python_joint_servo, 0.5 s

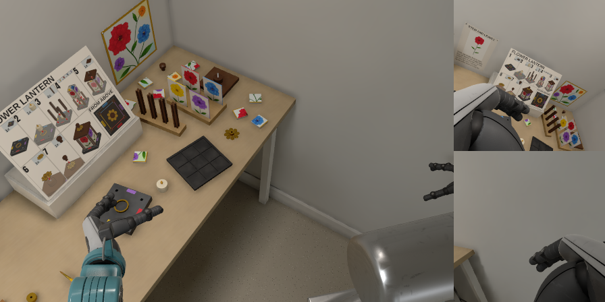R joints -14 43 20 117 56 -45 56, 459 -376 198, 45 65 -61, 82 -57 0, 96, tips 15 -12 123, 21 106 124, 4 106 125. L joints 88 125 -41 126 114 -60 103, 316 429 575, 69 -64 -33, -55 -76 34, 96, tips 15 12 123, 21 -106 124, 4 -106 125. Torso joints 383. Base. Camera -119 321 1279, 59 -10 -80, -18 -98 -2
right.servo_j([-0.237, 0.754, 0.353, 2.041, 0.981, -0.782, 0.970])
right.gripper.move(0.096)
right.move_thumb(0.015, -0.012, 0.123)
right.move_index(0.021, 0.106, 0.124)
right.move_middle(0.004, 0.106, 0.125)
left.servo_j([1.543, 2.189, -0.712, 2.202, 1.996, -1.053, 1.795])
left.gripper.move(0.096)
left.move_thumb(0.015, 0.012, 0.123)
left.move_index(0.021, -0.106, 0.124)
left.move_middle(0.004, -0.106, 0.125)
torso.move(0.383)
base.move(0.000, 0.000, 0.000)

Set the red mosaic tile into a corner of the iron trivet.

right.servo_j([-0.234, 0.755, 0.350, 2.038, 0.982, -0.782, 0.969])
left.servo_j([1.539, 2.186, -0.711, 2.201, 1.994, -1.053, 1.797])
base.move(0.137, -0.012, 0.211)
